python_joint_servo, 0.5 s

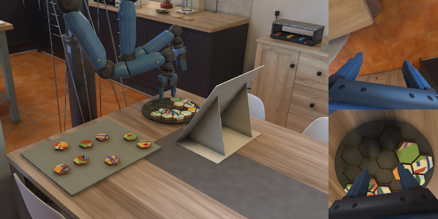R joints -46 19 89 0 -107 67, 408 120 810, 1 1 -100, 37 93 1, 66. L joints 52 -9 132 0 -110 0, 276 466 864, 14 17 -98, -79 62 0, 94. Torso joints 640. Base. Camera 1376 -1329 1568, -51 75 -43, 82 57 3
right.servo_j([-0.798, 0.332, 1.546, -0.002, -1.867, 1.176])
right.gripper.move(0.066)
left.servo_j([0.910, -0.152, 2.298, 0.002, -1.922, -0.001])
left.gripper.move(0.094)
torso.move(0.640)
base.move(0.000, 0.000, 0.000)

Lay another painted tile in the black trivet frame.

right.servo_j([-0.555, 0.078, 1.888, 0.001, -1.963, 1.379])
